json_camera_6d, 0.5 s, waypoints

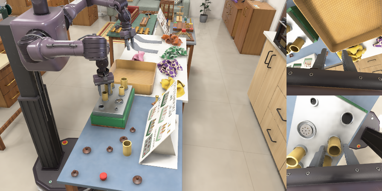R -230 -17 1342, -3 81 58, -93 19 -32, 44. L -85 -329 1546, 17 89 42, 65 -43 63, 36. Base. Camera 937, 3 -81 -58
{"right": {"position": [-0.230, -0.017, 1.342], "rotation": [0.370, 0.550, -0.749, -0.928, 0.191, -0.318], "gripper": 0.044}, "left": {"position": [-0.085, -0.329, 1.546], "rotation": [-0.742, -0.166, 0.649, 0.648, -0.426, 0.631], "gripper": 0.036}, "base": [0.000, 0.000, 0.000]}

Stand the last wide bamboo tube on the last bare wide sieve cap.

{"right": {"position": [-0.199, 0.005, 1.280], "rotation": [0.371, 0.550, -0.749, -0.928, 0.192, -0.319], "gripper": 0.059}, "left": {"position": [-0.085, -0.329, 1.546], "rotation": [-0.742, -0.166, 0.649, 0.648, -0.426, 0.631], "gripper": 0.036}, "base": [0.000, 0.000, 0.000]}
